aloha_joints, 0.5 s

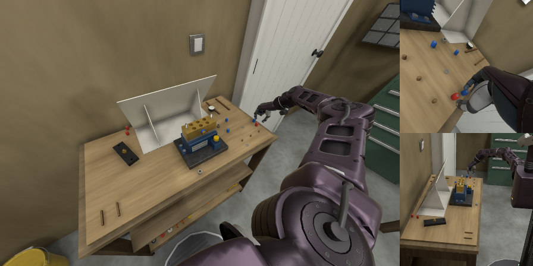R joints 96 82 -122 48 145 -53 -71, 408 -604 68, 0 0 -100, 96 27 0, 15, tips 13 20 104, 13 58 106, 5 36 63, -9 34 55, -18 33 50. Torso joints 660. Base. Head -32 47. Camera 118 -46 541, 58 -36 -73, -53 -85 0
[1.670, 1.438, -2.123, 0.840, 2.533, -0.930, -1.240, 0.19, 0.013, 0.020, 0.104, 0.013, 0.058, 0.106, 0.005, 0.036, 0.063, -0.009, 0.034, 0.055, -0.018, 0.033, 0.050, 0.660, 0.000, 0.000, 0.000, -0.558, 0.819]

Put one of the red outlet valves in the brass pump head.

[1.451, 1.402, -1.974, 0.786, 2.611, -0.906, -1.306, 0.16, 0.013, 0.022, 0.104, 0.013, 0.054, 0.105, 0.005, 0.036, 0.062, -0.009, 0.034, 0.055, -0.018, 0.033, 0.050, 0.659, 0.000, 0.000, 0.000, -0.559, 0.819]
